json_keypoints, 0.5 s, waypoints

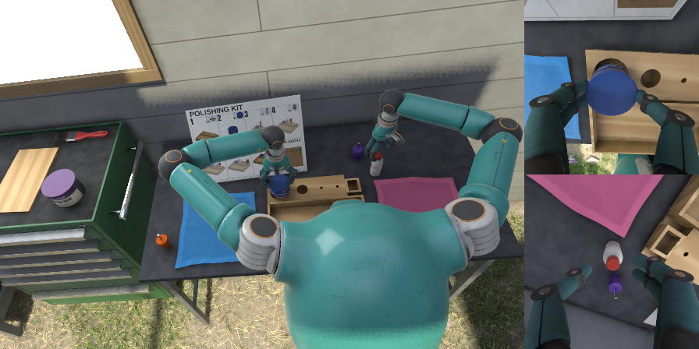R 470 -171 132, -1 -1 -100, -50 86 -1, 57, tips 0 -38 145, 12 37 146, -12 37 146. L 393 195 108, -1 0 -100, -1 -100 0, 62, tips 0 41 145, 12 -38 147, -12 -39 147. Base. Camera -321 149 1141, 59 8 -81, -2 -99 -12
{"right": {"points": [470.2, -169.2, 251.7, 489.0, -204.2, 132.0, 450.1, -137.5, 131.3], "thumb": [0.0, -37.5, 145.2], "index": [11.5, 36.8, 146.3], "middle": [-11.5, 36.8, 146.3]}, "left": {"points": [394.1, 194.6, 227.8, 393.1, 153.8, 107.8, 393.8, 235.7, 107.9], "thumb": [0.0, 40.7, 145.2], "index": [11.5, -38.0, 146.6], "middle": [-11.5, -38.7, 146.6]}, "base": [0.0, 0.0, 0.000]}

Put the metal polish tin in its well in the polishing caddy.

{"right": {"points": [470.1, -169.4, 251.4, 489.0, -204.6, 131.8, 449.9, -137.6, 131.1], "thumb": [0.0, -37.8, 145.2], "index": [11.5, 37.2, 146.3], "middle": [-11.5, 37.2, 146.3]}, "left": {"points": [394.5, 193.9, 222.8, 393.5, 160.6, 102.7, 394.1, 227.6, 102.8], "thumb": [0.0, 24.3, 142.3], "index": [11.5, -25.0, 144.6], "middle": [-11.5, -25.1, 144.6]}, "base": [-0.3, -0.1, 0.000]}
